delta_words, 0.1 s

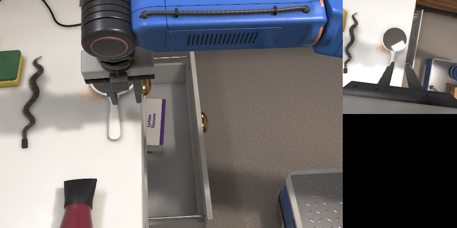R -107 712 561, -1 97 23, 100 -1 8, 40. Camera 1580, -1 81 59, 100 1 0

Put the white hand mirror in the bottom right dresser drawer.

R left 27 down 19 away 16 tipaway 1
